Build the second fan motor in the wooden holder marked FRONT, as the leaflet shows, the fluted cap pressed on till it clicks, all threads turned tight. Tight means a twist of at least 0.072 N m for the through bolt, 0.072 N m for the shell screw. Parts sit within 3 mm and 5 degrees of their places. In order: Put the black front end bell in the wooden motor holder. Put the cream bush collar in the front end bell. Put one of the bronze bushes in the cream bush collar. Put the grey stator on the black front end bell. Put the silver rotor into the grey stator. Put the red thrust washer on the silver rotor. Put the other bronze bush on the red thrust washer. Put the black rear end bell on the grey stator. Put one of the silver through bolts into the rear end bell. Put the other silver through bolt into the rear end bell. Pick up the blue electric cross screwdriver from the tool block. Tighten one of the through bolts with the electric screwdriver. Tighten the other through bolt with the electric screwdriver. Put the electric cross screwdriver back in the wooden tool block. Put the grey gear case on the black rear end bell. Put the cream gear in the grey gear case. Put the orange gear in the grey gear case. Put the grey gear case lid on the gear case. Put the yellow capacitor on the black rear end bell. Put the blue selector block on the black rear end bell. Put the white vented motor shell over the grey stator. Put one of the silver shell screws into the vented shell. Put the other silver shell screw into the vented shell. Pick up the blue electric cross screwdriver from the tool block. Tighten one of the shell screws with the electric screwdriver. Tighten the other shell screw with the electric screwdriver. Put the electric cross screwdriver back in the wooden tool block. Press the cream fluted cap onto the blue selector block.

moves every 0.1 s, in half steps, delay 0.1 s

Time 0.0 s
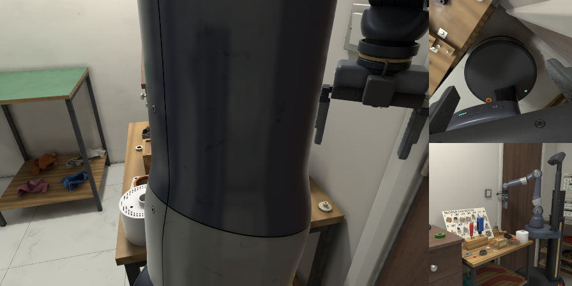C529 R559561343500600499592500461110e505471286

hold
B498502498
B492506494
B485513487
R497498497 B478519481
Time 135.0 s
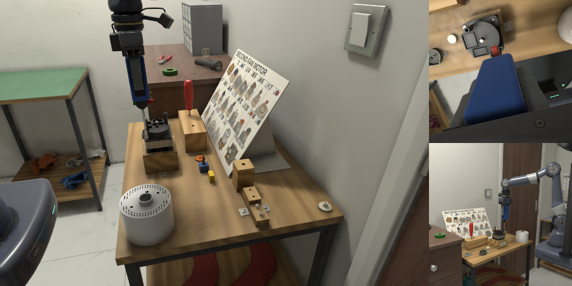C529 R454557413500600500528499404042e398473355

hold
R500512498500502500500
hold
R500514498
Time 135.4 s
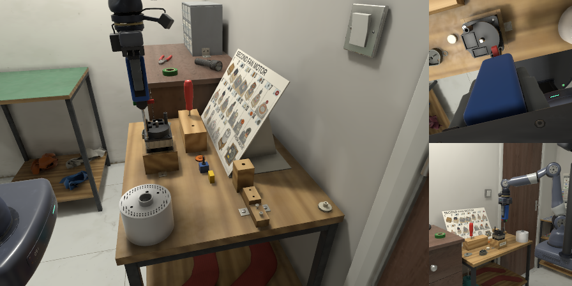C529 R454557413500600499527499404042e398473355

hold
hold
hold
R502512498500502500500
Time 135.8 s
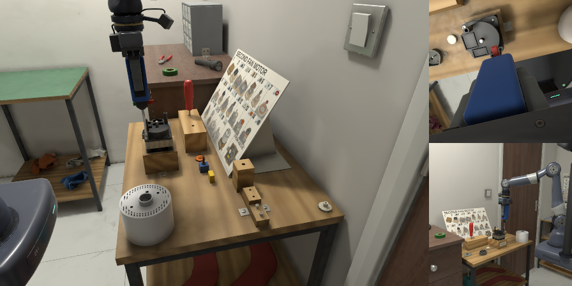C529 R454557413500600499527499404042e398473355

R502514498
hold
hold
hold
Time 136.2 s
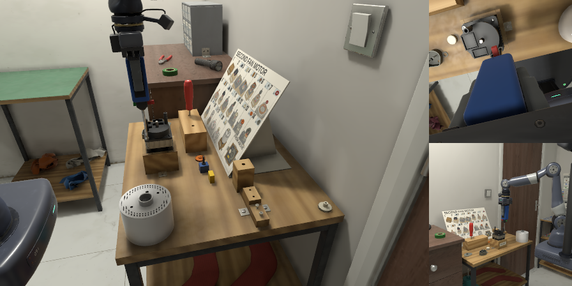C529 R455558413500600500526500404042e398473355

R500512498500502500500
hold
hold
R500514498
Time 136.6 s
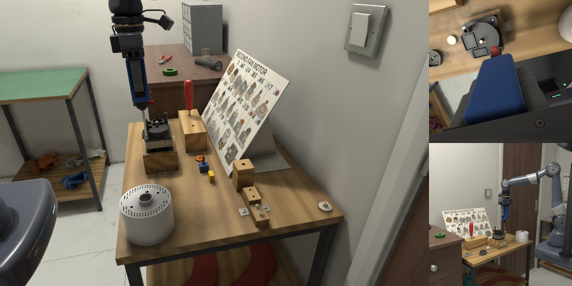C529 R455558413500600500526500403042e398473355

hold
hold
R502498500500500500500
hold
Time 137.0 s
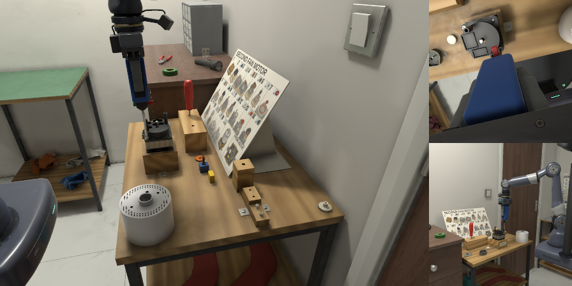C529 R454558413501600499527499404042e398473355

hold
R502498498
hold
hold
R502498498502498498500
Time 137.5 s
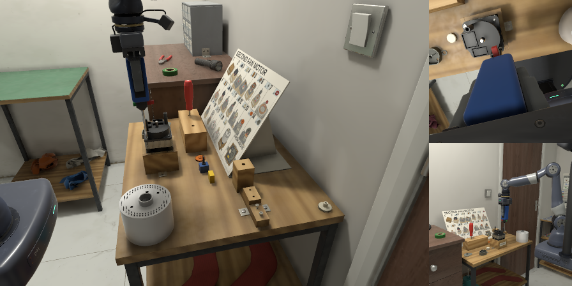C529 R454558413500600499529499404042e398473356

R500498498500490498500
R500498500500486498500
R500498500500486498500
R500498498502492500500
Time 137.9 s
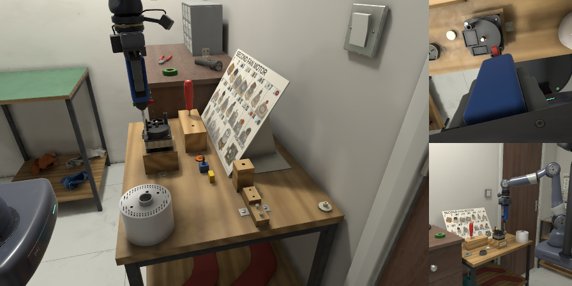C529 R454558413500600499536499407042e398473356

R500496498502496500500
R500492498
R500490498
R500492498
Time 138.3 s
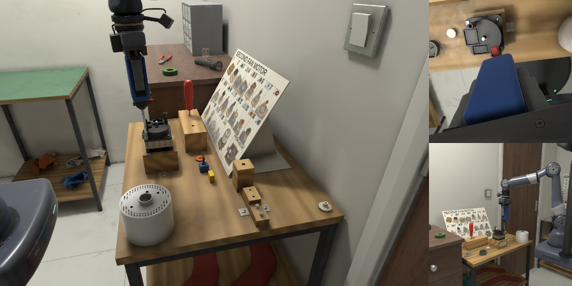C529 R454557413500600499538499408042e398473355

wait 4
R500498498
R500500498
hold
hold
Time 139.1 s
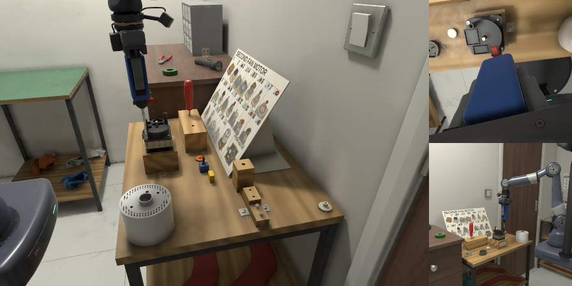C529 R454557413500600500538499408042e398473355

hold
R500480498
R500462498
R497440497
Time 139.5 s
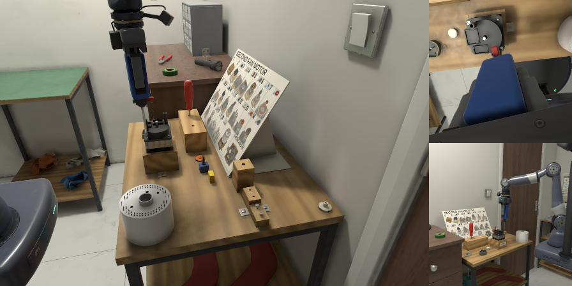C529 R454555413500600500538499408042e397473355

R498430498
R500436502500502500500
R506454507500508500500
R521472528500522500500
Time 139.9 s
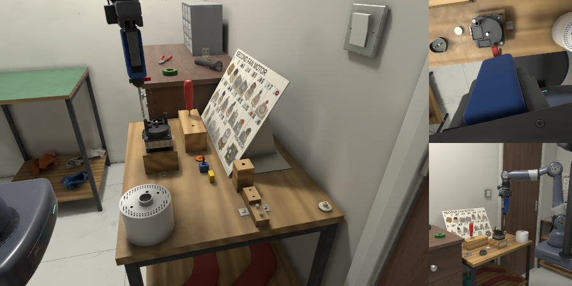C529 R454542414501600500537499407042e396473353

R534484550500538500500
R543498564500548502500
R544504566502550502500
R531514548502538500500
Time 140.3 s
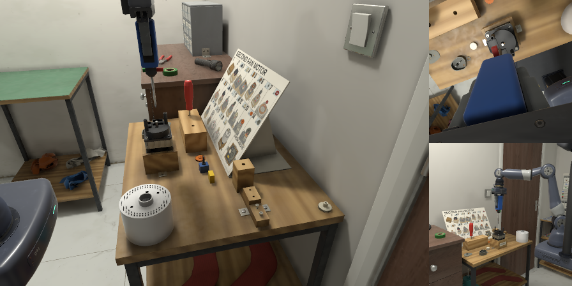C529 R462540425500600499509499400042e403476362

R518522527502520498500
R506538509502508500500
R502552500
R499550496
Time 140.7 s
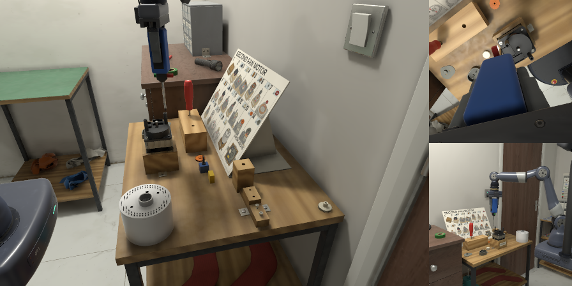C529 R466547431500600500494500400042e409479368

R499536496
R499518496
hold
hold
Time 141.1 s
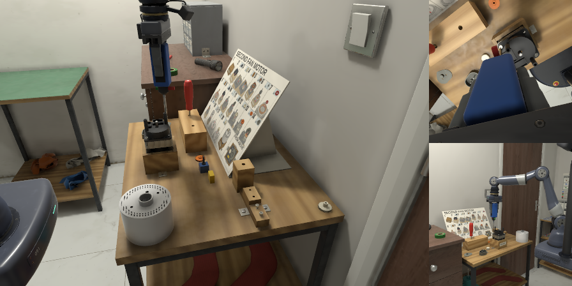C529 R466554431500600500494500400042e409480369

hold
R498496498
hold
R498496498
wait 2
R500498498500500498500
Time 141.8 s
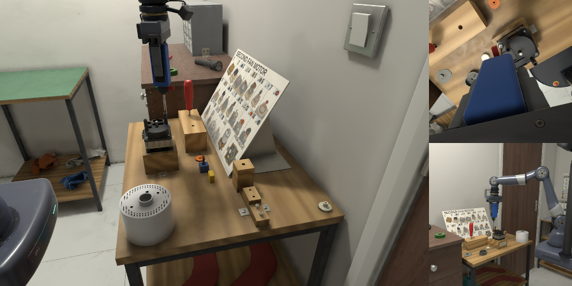C529 R466554431500600500494500400042e409480369

R502500498
R500504498
R499506496
R500506498
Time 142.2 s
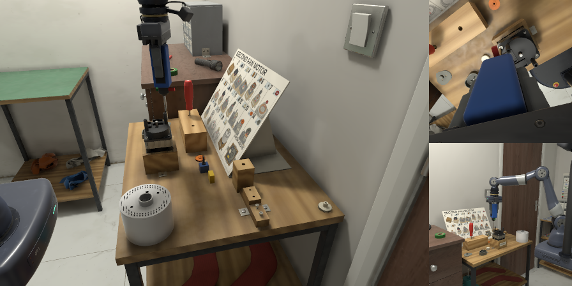C529 R466555431501600500494500400042e409480369

R500504498500500500500
R500502498
hold
R500498498
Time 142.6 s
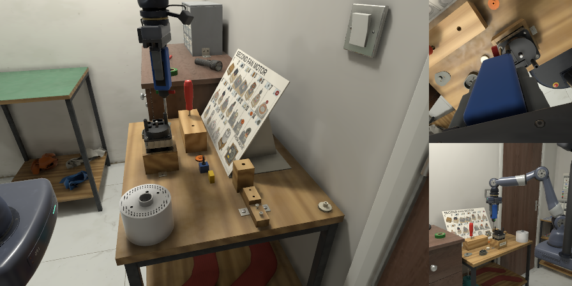C529 R466557431500600499494499400042e410480370

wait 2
R500500498
R500506498
R500510498
R500512498502502500500
R500514498
hold
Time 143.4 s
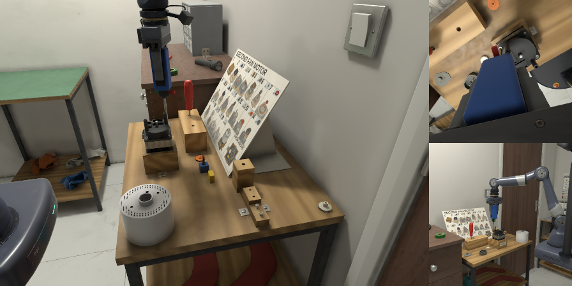C529 R466557431501600499494499400042e410480370

hold
hold
hold
R500514500500502500500
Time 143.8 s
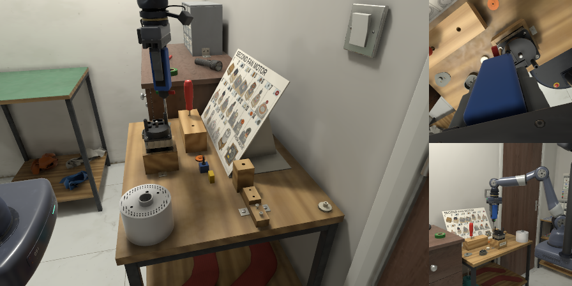C529 R466557431501600499494499400042e410480370

hold
R500514498
hold
R502514498
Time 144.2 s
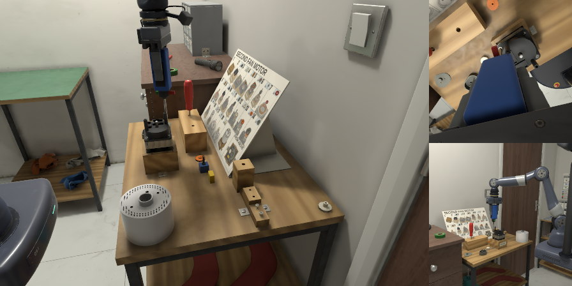C529 R466557431501600499493499400042e410480370

hold
R500514498
R500514498502502500500
hold
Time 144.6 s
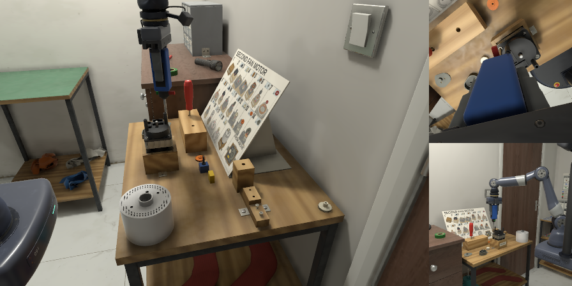C529 R466557431501600499493499400042e410480370

hold
R500516500
hold
R500514498500502500500
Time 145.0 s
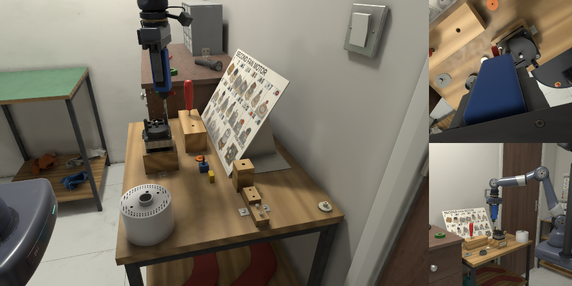C529 R466557431501600499492499400042e410480370

hold
R502514498
hold
R502514498
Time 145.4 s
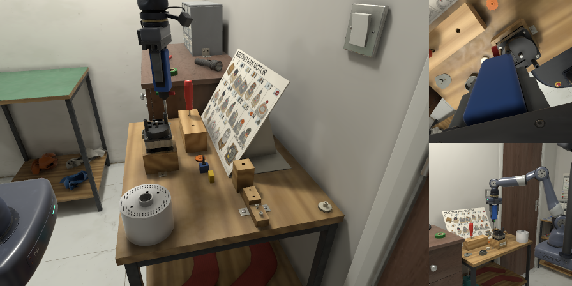C529 R466558431501600499491499400042e410480370

R500514498
R500516498
hold
R500514498502502500500
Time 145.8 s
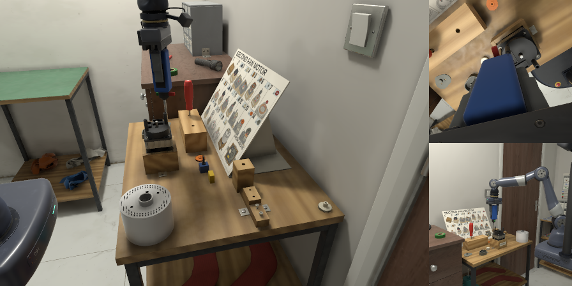C529 R466558431501600499492499400042e410480370

hold
hold
hold
hold
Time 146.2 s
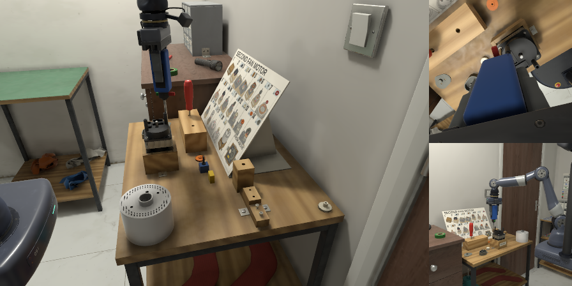C529 R466558431501600499492499400042e410480370

R500498498500500500500
hold
hold
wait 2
R500498498500496498500
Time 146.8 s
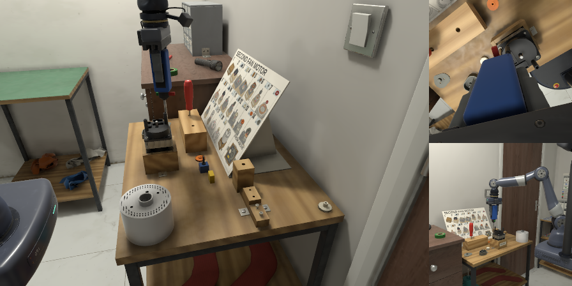C529 R466558431501600499493499400042e410480370

R498498498500490498500
R498498498500486498500
R500498498500486498500
R500496498
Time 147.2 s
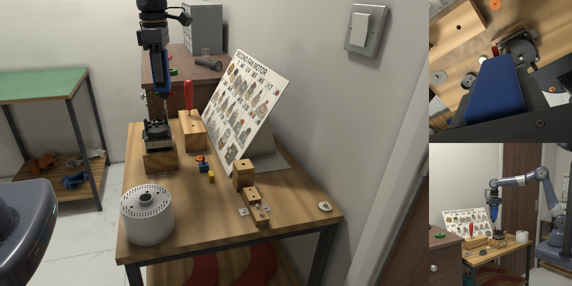C529 R466558431502600498501498400042e410480370

R500494498
R500492498
R500490498
hold
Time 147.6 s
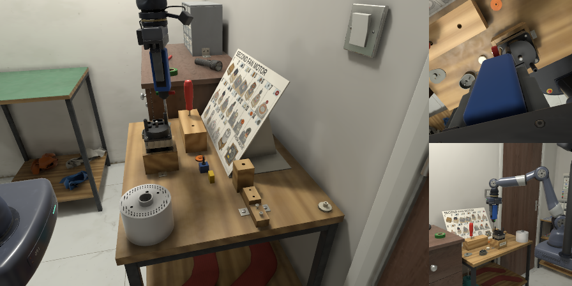C529 R466557431502600498503498400042e409480370

R499494496
hold
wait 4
R501498496
hold
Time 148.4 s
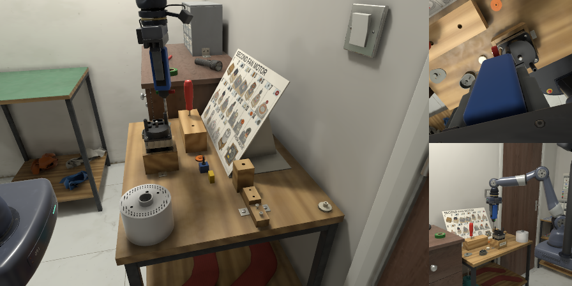C529 R466557431502600498503498400042e409480370

hold
hold
R498480498
R498462498
R498440498
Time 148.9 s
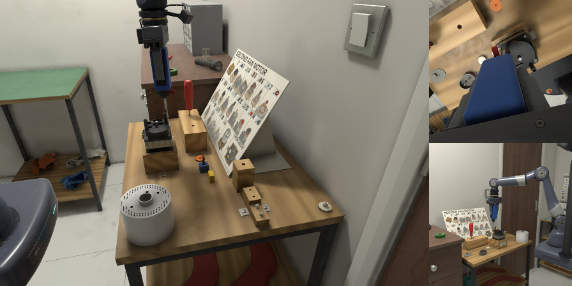C529 R466556431502600498503498400042e409480370

R499428496
R502440500
R505464505500498500500
R519494520500494502500
